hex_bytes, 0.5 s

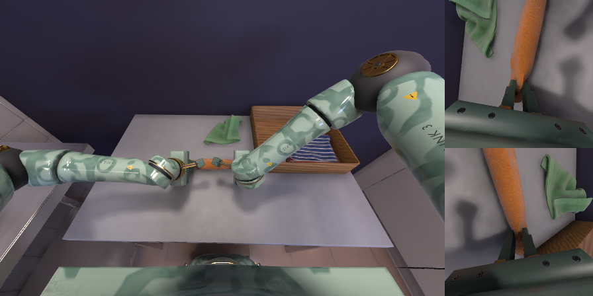R 60 505 309, -3 81 58, 0 -58 81, 15. L -124 505 306, 18 80 58, 0 59 -81, 15. Base. Head 0 52. Camera 1337, 0 79 62, 100 0 0

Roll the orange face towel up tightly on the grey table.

8067C17D68FA82D80AB998098467D770A7C77D3CB4800800800800800
